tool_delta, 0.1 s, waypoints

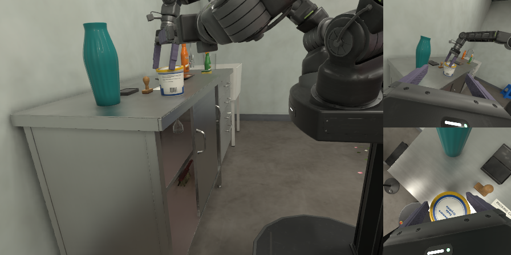R -119 71 1031, -21 96 -17, -63 0 78, 110. L -10 -24 630, -32 7 94, 94 -4 33, 110. Camera 1092, -2 31 95, 100 7 0

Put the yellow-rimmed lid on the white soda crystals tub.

R498500501500501500500 L500500500500500500500
